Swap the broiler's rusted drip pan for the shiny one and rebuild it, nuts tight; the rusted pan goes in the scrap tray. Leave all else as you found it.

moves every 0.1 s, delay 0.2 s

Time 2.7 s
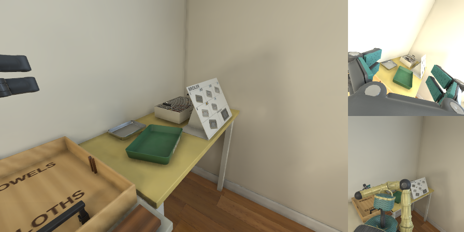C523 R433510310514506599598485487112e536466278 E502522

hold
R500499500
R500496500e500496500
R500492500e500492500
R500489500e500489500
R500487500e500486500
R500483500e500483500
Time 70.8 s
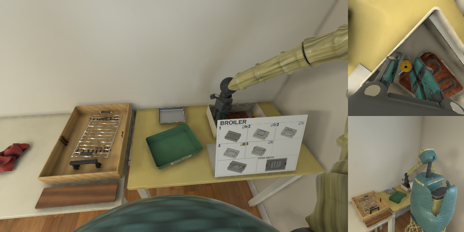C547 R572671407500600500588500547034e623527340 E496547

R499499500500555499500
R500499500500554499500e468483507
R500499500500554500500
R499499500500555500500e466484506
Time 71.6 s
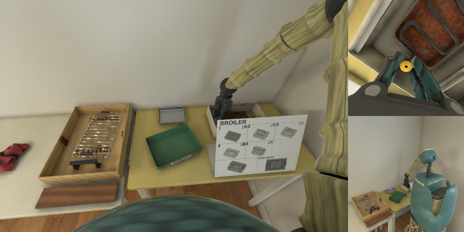C547 R571671407500600499541500409034e598513346 E496547

R500500500500537500487e507502499
R501500500500504500500e530510495
R501500500500471500500e538513494
R500500500500453500500
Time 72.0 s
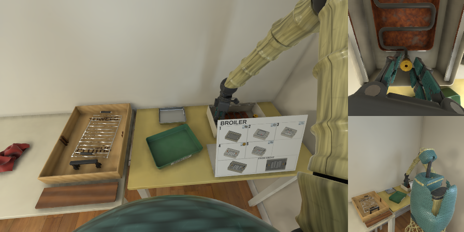C547 R572671407500600500473500404030e592511346 E496547

R499500500500446500500
R499500500500445501495
R499500500500445502500
R499500500500445502500e531519493
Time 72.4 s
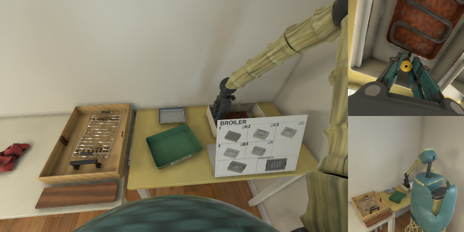C547 R572671406501600500530499405025e606517344 E496547

R499500500500444501500
R499500500500445501500
R499500500500445501500
R499500500500445501500
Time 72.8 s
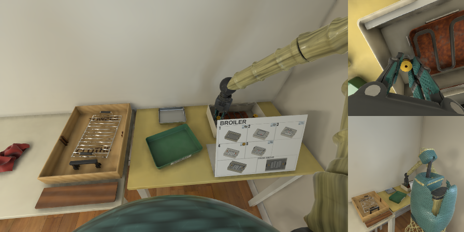C547 R572671406501600500591499458025e619524341 E496547

R499500500500445501500
R499500500499447501500
R499500500499448501500e514515496
R499500500500448502500
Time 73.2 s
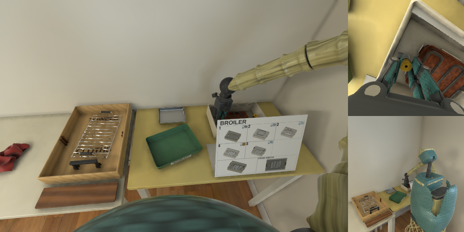C547 R572671406501600500593499538025e628532339 E496547

R499500500500448502500
R499500500499447501500
R499500500499447501500
R499500500499448501500
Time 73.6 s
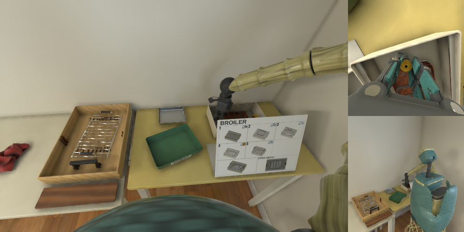C547 R572670407501600500539500592025e634538337 E496547

R499500500499448501500
R499500500499448501500
R499500500499448501500e505507498
R499500500500448501500
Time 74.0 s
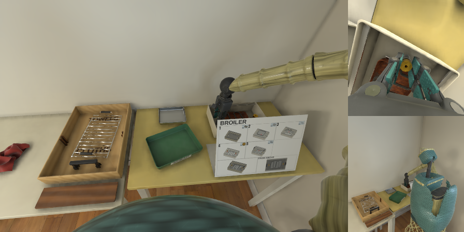C547 R572670407501600500463500593025e638543335 E496547

R499500500500448501500
R499500500500448501500
R499500500500448501500
R499500500500449501500
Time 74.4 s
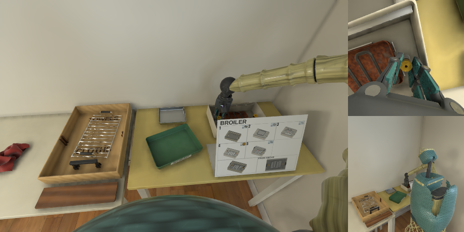C547 R572670407500600500408500540025e641546334 E496547

R499500500500452501500
R499500500500463501500
R499500500500481500500
hold
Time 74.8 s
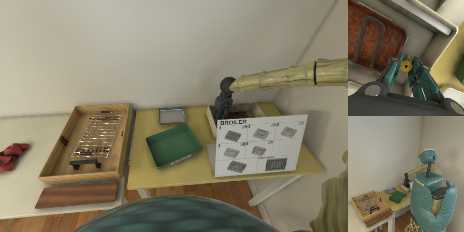C547 R572670407500600499403500475025e643549334 E496547

hold
R500500500500518500510
R500500500500537500508
R499500500500547500500
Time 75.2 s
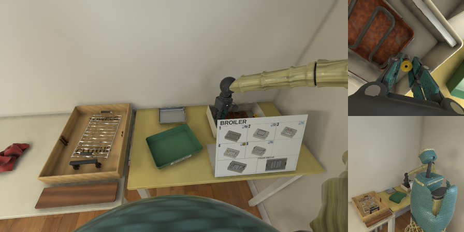C547 R572670407500600499413500451025e643550334 E496547

R499499499500550499500
R499499499500551499500
R499499500500551499500
R500500500500551499500
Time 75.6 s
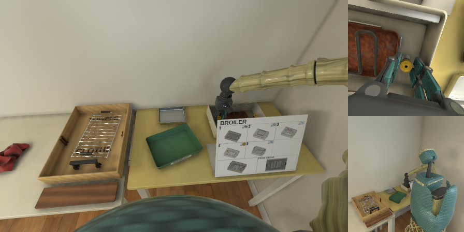C547 R572670407500600499401500513033e641547334 E496547

R500499500500551500500
R500499499500552500500
R499499499500552499500
R499500500500551499500
